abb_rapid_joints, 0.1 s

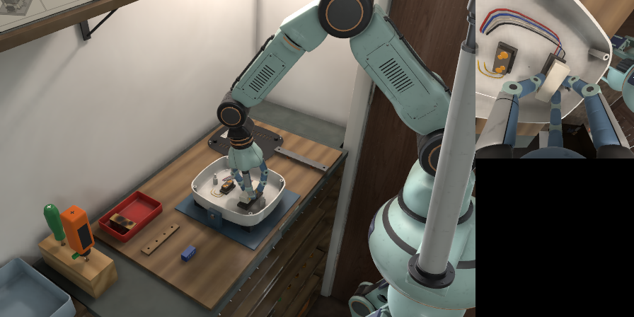R joints -19 31 109 -2 45 -158, 393 142 91, -19 -6 -98, -98 2 18, 27, tips 0 -26 150, 16 11 150, -16 12 150. Torso joints 299. Base. Camera -89 901 892, 45 -65 -61, -82 -57 0
MoveAbsJ [-19.0,31.3,108.5,-2.3,45.5,-158.2], vmax, fine, tool0;
g_MoveTo 27.4;
Set_thumb [0.0,-25.6,150.0];
Set_index [16.2,11.5,150.4];
Set_middle [-15.7,11.7,149.9];
Set_torso [298.6];
Set_base [0.0,0.0,0.0];

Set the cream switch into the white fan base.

MoveAbsJ [-18.7,32.0,108.4,-1.7,45.3,-158.6], vmax, fine, tool0;
g_MoveTo 12.3;
Set_thumb [0.0,-13.9,146.0];
Set_index [11.1,5.1,147.5];
Set_middle [-10.0,3.8,147.0];
Set_base [0.0,0.1,0.0];
